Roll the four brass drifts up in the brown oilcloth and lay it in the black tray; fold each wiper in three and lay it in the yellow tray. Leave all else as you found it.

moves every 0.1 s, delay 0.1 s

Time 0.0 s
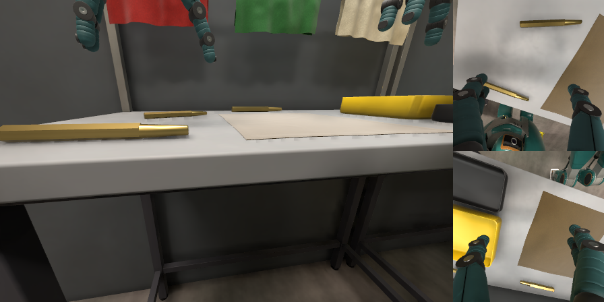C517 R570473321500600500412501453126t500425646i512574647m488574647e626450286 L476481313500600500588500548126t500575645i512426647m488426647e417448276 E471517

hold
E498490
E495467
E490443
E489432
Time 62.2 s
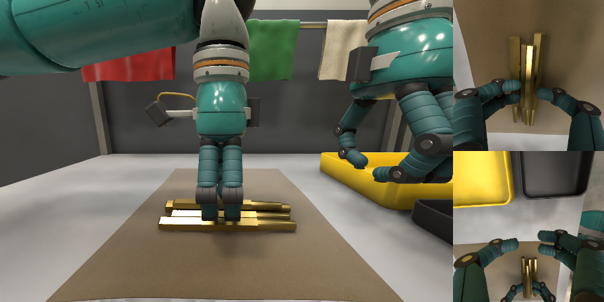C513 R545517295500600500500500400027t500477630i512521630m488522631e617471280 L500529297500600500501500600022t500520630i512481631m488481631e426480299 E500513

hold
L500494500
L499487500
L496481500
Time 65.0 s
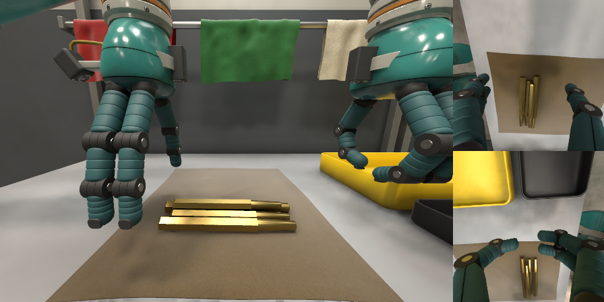C513 R545517295500600500500500400027t500477630i512521630m488522631e617471280 L480517295500600500500500600126t500574646i512427647m488427647e407473293 E500513

Ri500501501
Rt500493507i500507507m500507507
Rt500478516i500525516m500524515
Rt500463517i500537516m500537516
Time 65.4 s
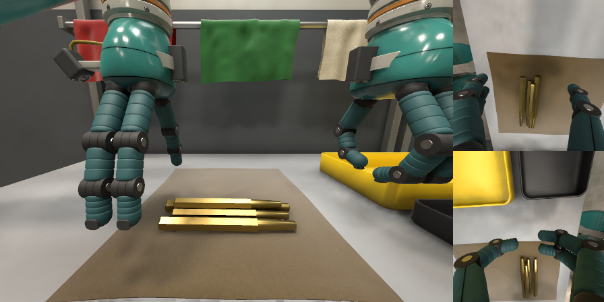C513 R545517295500600500500500400035t500473634i512525635m488526635e617471280 L480517295500600500500500600126t500575646i512426647m488426647e407473293 E500513

Rt500460509i500540509m500540509
hold
Rt500483498i500514499m500515499
Rt500492498i500508498m500508498
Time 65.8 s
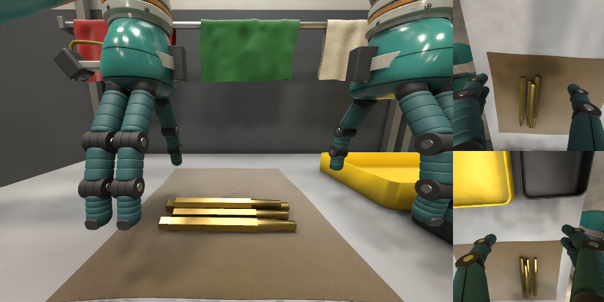C513 R545517295500600500500500400116t500433647i512566648m488566648e617471280 L480517295500600500500500600126t500575646i512426647m488426647e407473293 E500513

Ri500505499m500504499
Rt500500499i500502499m500501499 Lt500499500i500501500m500501500
R497500499t500509500i500491500m500491500 L499500498t500491500i500509500m500509500
R493500497t500512500i500488500m500488500 L498500495t500488500i500512500m500512500e496496498
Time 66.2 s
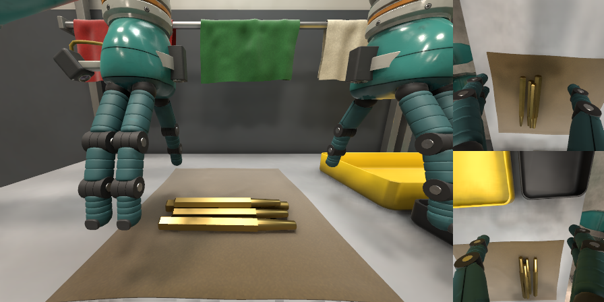C513 R545517295500600500500500400126t500426646i512573647m488573647e617471280 L480517295500600500500500600126t500575646i512426647m488426647e407473293 E500513

R489500494t500512500i500489500m500489500 L497500491t500489500i500511500m500511500
R486501491t500508499i500489499m500490499 L496501488t500492499i500510499m500510499
R484502490t500506500i500489500m500489500 L495502487t500494500i500511500m500511500
R483501490t500505500i500489500m500489500 L495501487t500494500i500511500m500511500
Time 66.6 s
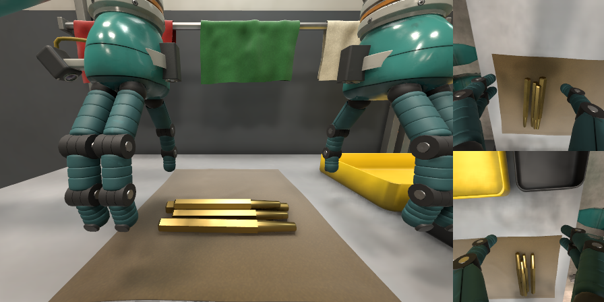C512 R534519292500600500499500400099t500440646i512557647m488557647e606474283 L473519290500600500500500600101t500560646i512442647m488442647e399474292 E500513

R484502489t500506500i500488500m500488500 L496502486t500494500i500512500m500512500
R484503488t500507500i500488500m500489500 L496503486t500493500i500511500m500511500
R484503488t500508500i500488500m500489500 L496505487t500492500i500511500m500511500
R485504488t500509500i500488500m500488500e485500510 L497506488t500492500i500512500m500512500
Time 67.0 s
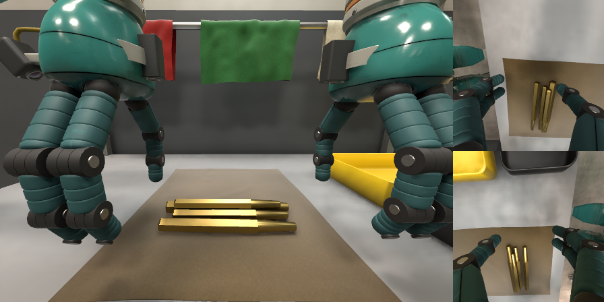C513 R534519288500600501500501400081t500446646i512545647m488545647e607473288 L477519286500600500500500600083t500554646i512455647m488454647e404473291 E500513

R487507488t500509500i500488500m500488500 L498509489t500491500i500512500m500512500
R489510488t500509500i500488500m500488500 L499511492t500491500i500512500m500512500
R492512490t500509500i500489500m500488500 L500512495t500491500i500512500m500512500
R495513493t500511500i500495500m500494500 L500511496t500489500i500506500m500506500
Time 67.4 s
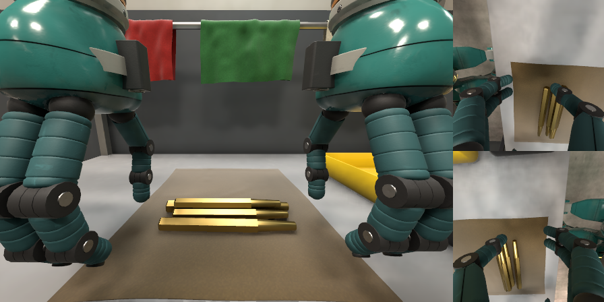C513 R528521283500600501500501400057t500457646i512531647m488532647e601475291 L476522281500600500500500600059t500544646i512468647m488468647e403475291 E500513

R497511495499500500500t500512500i500496500m500495500 L500509498t500488500i500506500m500506500
R498508496t500512500 L500507499t500488500
R499505497t500503499i500496499m500495499 L500504499t500497499i500504499m500504499
Rt500510497i500490497m500490497 Lt500490497i500509497m500510497
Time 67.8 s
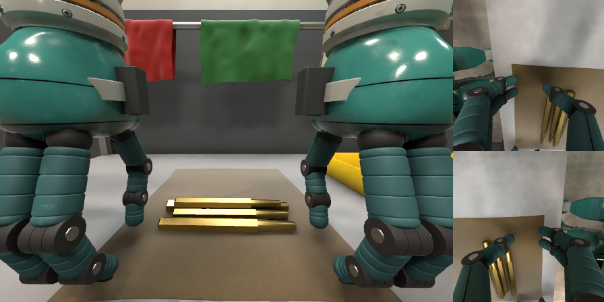C513 R526526280500600500500500400037t500470646i512524647m488524647e599478292 L476526280500600500500500600037t500530646i512476647m488476647e403478290 E500513

Rt500504499i500498499m500497499 L500500500t500497499i500502499m500502499
Rt500511498i500494499m500494499 Lt500489498i500505499m500506499
Rt500499502i500505502m500505502 Lt500500501i500495501m500495501
Li500496501
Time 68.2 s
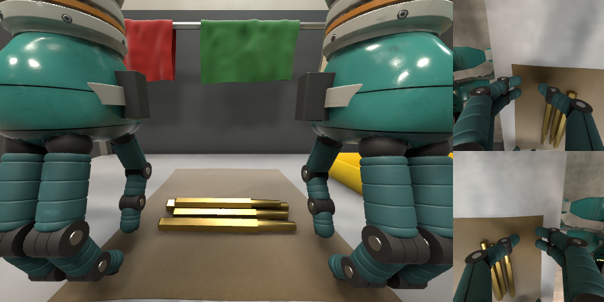C513 R526527280500600500500500400023t500478644i512519645m488518645e599479292 L476527280500600500500500600025t500523644i512481645m488481645e403478290 E500513

Lm500495501
hold
Rm500501500
hold
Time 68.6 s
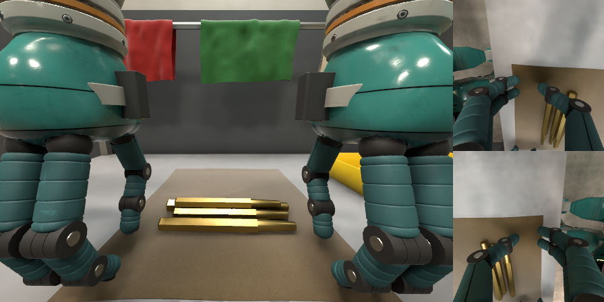C513 R526527280500600500500500400029t500476646i512523647m488522647e599479292 L476527280500600500500500600029t500524645i512478646m488477646e403478290 E500513

hold
R500504500 L500504500
R500507500 L500507500
R500508500 L500508500
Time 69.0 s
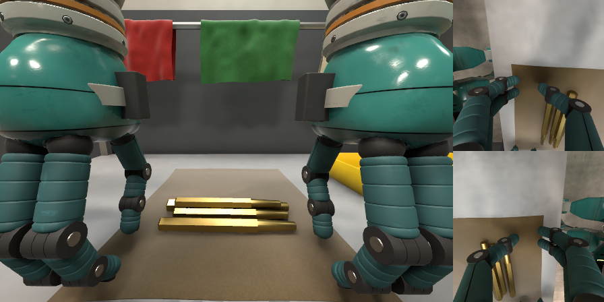C513 R526528280500600500500500400030t500476646i512523647m488523647e599480292 L476528280500600500500500600030t500524645i512478646m488477646e403479290 E500513

R500507500 L500507500
hold
R500502500
hold
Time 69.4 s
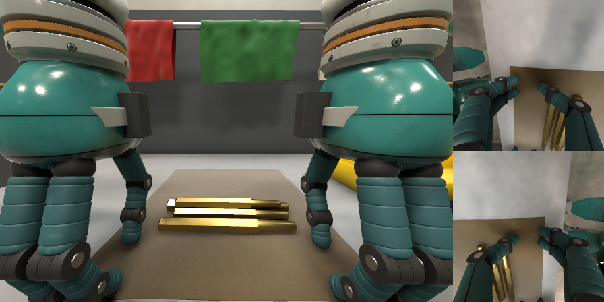C513 R526530280500600500500500400030t500476646i512523647m488523647e599481292 L476530280500600500500500600030t500524645i512478646m488477646e403480290 E500513

hold
R500502501t500504500i500496500m500496500 L500501502t500498500i500502500m500502500
R500502502t500506500i500495500m500495500 L500500503t500496500i500504500m500504500
R500502504i500495500m500495500 L500500504
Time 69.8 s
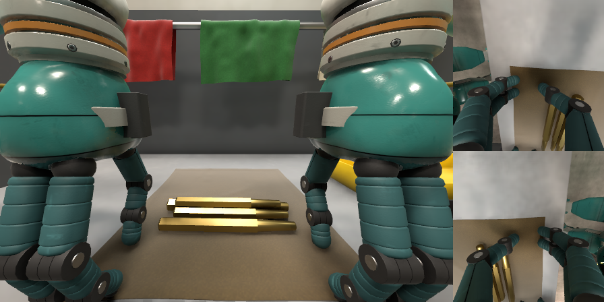C513 R526530280500600500500500400029t500477646i512522647m488522647e599481292 L476530280500600500500500600029t500524645i512478646m488478646e403480290 E500513

R500502505t500505500i500495500m500495500 L500500505t500496500i500504500m500504500
R500502505t500505500i500495500m500495500 L500500505t500496500i500504500m500504500
R500502505t500505500i500495500m500495500 L500500505t500496500i500504500m500504500
Rt500504500i500495500m500495500 L500500504t500496500i500504500m500504500
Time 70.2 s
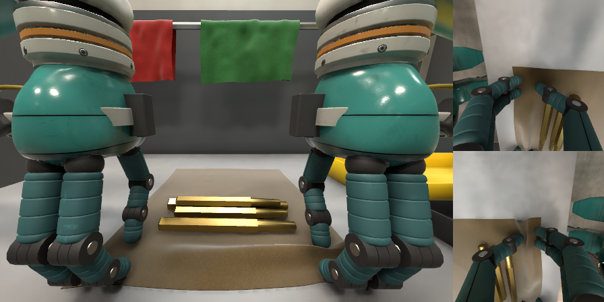C513 R526530282500600500500500400013t500485645i512515646m488515647e599481292 L476530282500600500500500600018t500518645i512483646m488483646e402480290 E500513

R501502502t500504500i500495500m500495500 Lt500496500i500504500m500504500
Rt500504500i500496500m500495500 L500500501t500496500i500504500m500504500
Rt500504500i500496500m500496500 Lt500496500i500504500m500504500
Rt500504500i500496500m500496500 Lt500496500i500504500m500504500
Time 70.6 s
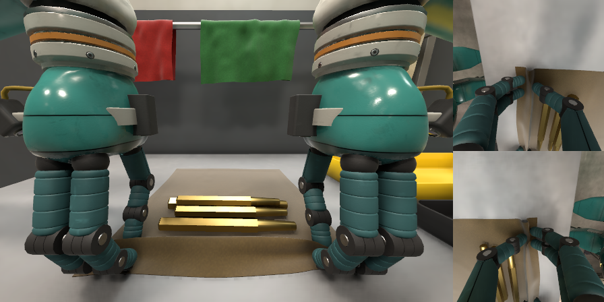C513 R526530283500600500500500400003t500490645i512510646m488510646e600481292 L476530283500600500500500600010t500514645i512487646m488487646e402480290 E500513

R500501500t500504500i500496500m500496500 Lt500496500i500504500m500504500
Rt500504500i500496500m500496500 Lt500496500i500504500m500504500
Rt500504500i500496500m500496500 Lt500496500i500504500m500504500
Rt500501500i500495500m500495500 Lt500496500i500504500m500504500
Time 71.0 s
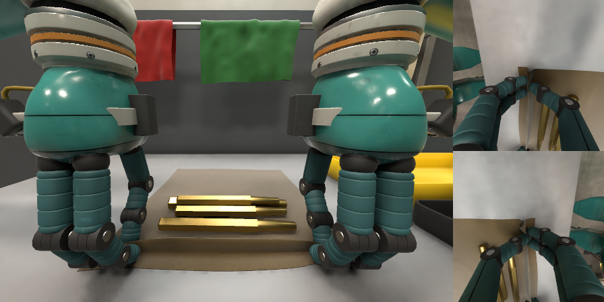C513 R526530283500600500500500400000t500493646i512506647m488506647e600480292 L476530283500600500500500600000t500509645i512492646m488492646e402480290 E500513

Rt500500499i500494500m500494500 Lt500496500i500504500m500504500
Rt500502499i500498499m500498499 Lt500496500i500505500m500505500
Rt500507498i500496498m500496498 Lt500495500i500505500m500505500
Rt500511496i500495497m500494497 Lt500498499i500501499m500501499
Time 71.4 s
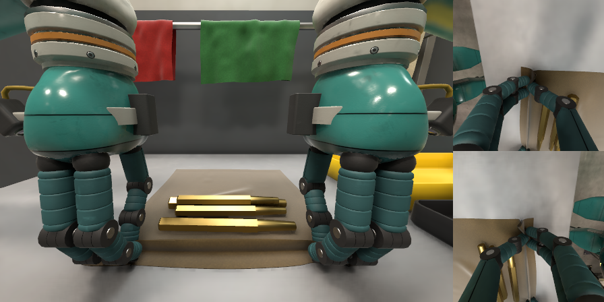C513 R526529283500600500500500400000t500492646i512504647m488504647e600480292 L476530283500600500500500600000t500507646i512495647m488495647e402480290 E500513

Rt500511496i500494497 Lt500494497i500505498m500505498
Ri500493497m500493497 Lt500490495i500508496m500508496
R501501500t500516492i500488494m500488494 L500500501499499500500t500484492i500513494m500513494
R501498501498500500500t500522487i500483491m500483491 L500497501498499500500t500478487i500518491m500518491
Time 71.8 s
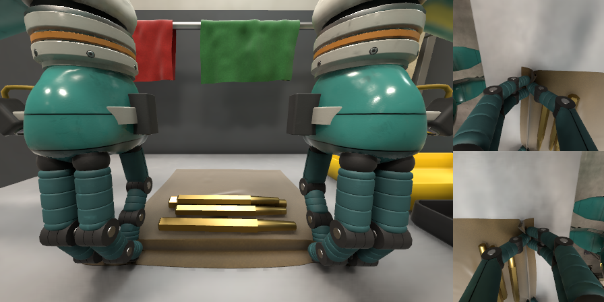C513 R526529283500600500500500400000t500493646i512505647m488504647e600480292 L476530283500600500500500600000t500507646i512495647m488495647e402480290 E500513

R501494502496500500500t500522487 L500494502497500500500t500477487i500519491m500518491
R500491504495500500500 L499491504496500500500
R500491505494500500500 L499490505494500500500
R500491506494500500500 L499491506493500500500
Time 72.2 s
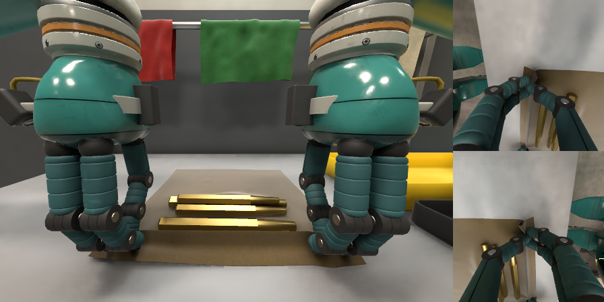C513 R526527284500600495500495400000t500495645i512505647m488504647e600479292 L476527284500600496499504600000t500506646i512496647m488496647e402479290 E500513

R501492508493500500500 L500492508493500500500
R501493509493500500500 L500493509493500500500
R500494509493500500500 L500494509493500500500
R500494510494500500500 L499495510494500500500
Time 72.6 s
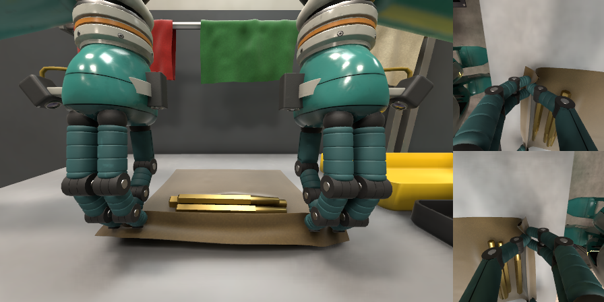C513 R526524287500599485500485401000t500495645i512505647m488504647e600478292 L476524287501599485499515599000t500506646i512496647m488496647e402478290 E500513

R500496510494500500500 L499496510494500500500
R501497509495500500500 L500497509495500501500
R501498507496500500500 L500498507496500501500
R500499505 L500499505
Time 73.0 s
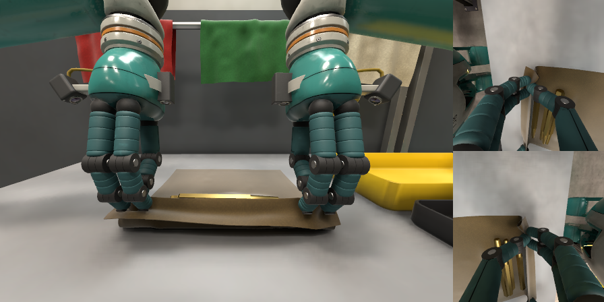C513 R526522291500597476500476403000t500495645i512505647m488504647e598478293 L476522291500597476499524597000t500506646i512496647m488496647e404478291 E500513

R500500503499500499500 L499500503499500500500
hold
hold
hold
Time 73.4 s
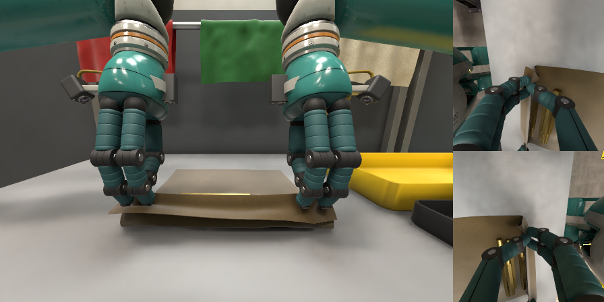C513 R526521292500597474500474403000t500495645i512505647m488504647e598478293 L476521292501597474499526597000t500506646i512496647m488496647e404478291 E500513

hold
hold
hold
hold
